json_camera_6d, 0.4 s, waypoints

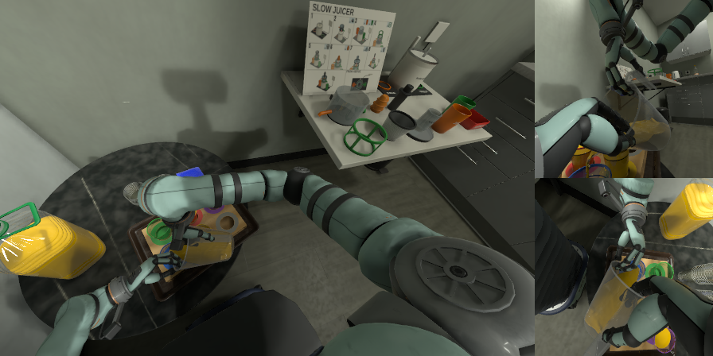R -174 169 483, 54 53 65, -84 32 44, 47, tips 13 11 105, 18 71 106, 3 71 106. L -260 257 518, 73 23 65, -25 97 -6, 0, tips 12 -34 104, 17 -44 105, 2 -46 104. Base. Head -29 39. Camera 1172, 17 -54 -83
{"right": {"position": [-0.174, 0.169, 0.483], "rotation": [-0.025, 0.784, -0.621, -0.839, 0.320, 0.439], "gripper": 0.047, "thumb": [0.013, 0.011, 0.105], "index": [0.018, 0.071, 0.106], "middle": [0.003, 0.071, 0.106]}, "left": {"position": [-0.260, 0.257, 0.518], "rotation": [0.638, 0.121, -0.760, -0.251, 0.966, -0.056], "gripper": 0.000, "thumb": [0.012, -0.034, 0.104], "index": [0.017, -0.044, 0.105], "middle": [0.002, -0.046, 0.104]}, "base": [0.000, 0.000, 0.000], "head": [-0.498, 0.680]}

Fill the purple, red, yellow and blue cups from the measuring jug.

{"right": {"position": [-0.180, 0.169, 0.484], "rotation": [-0.027, 0.788, -0.614, -0.821, 0.333, 0.464], "gripper": 0.033, "thumb": [0.017, 0.041, 0.098], "index": [0.018, 0.061, 0.106], "middle": [0.003, 0.058, 0.104]}, "left": {"position": [-0.261, 0.260, 0.523], "rotation": [0.611, 0.107, -0.785, -0.234, 0.971, -0.049], "gripper": 0.000, "thumb": [0.016, -0.061, 0.089], "index": [0.016, -0.027, 0.096], "middle": [0.003, -0.040, 0.102]}, "base": [0.000, 0.000, 0.000], "head": [-0.495, 0.681]}
